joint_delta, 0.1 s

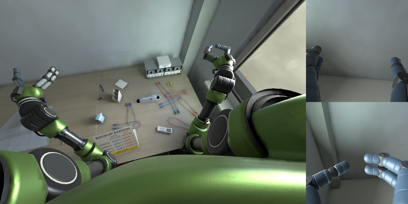R joints 35 0 141 0 -40 -90, 538 -430 1477, 99 9 14, -8 99 -12, 25, tips 0 -21 130, 12 20 130, -12 20 130. L joints 35 0 141 1 -40 -91, 538 438 1474, 99 -10 13, 8 99 11, 126, tips 0 75 146, 12 -74 147, -12 -74 147. Torso joints 831. Base. Head -12 62. Camera 94 -8 1818, 46 -10 -88, -21 -98 0

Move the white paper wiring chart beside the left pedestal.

R505502495507502496500t500500500i500500500m500500500 L494499502490499505500t500500500i500500500m500500500 B504485466 E499500
